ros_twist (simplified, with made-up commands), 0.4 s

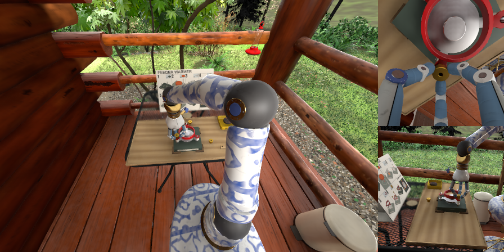R 462 123 844, 1 -1 -100, -97 -23 -1, 23, tips 0 -20 147, 16 11 147, -17 10 146. Camera 19 136 1378, 67 -12 -73, -18 -98 0

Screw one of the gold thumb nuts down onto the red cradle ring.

twist: {linear: {x: 0.000, y: 0.000, z: 0.000}, angular: {x: 0.00, y: 0.00, z: 0.00}}
gripper: {position: 0.006}
thumb: {thumb_x: 0.000, thumb_y: 0.019, thumb_z: -0.007}
index: {index_x: -0.029, index_y: -0.017, index_z: -0.010}
middle: {middle_x: 0.014, middle_y: -0.008, middle_z: -0.010}
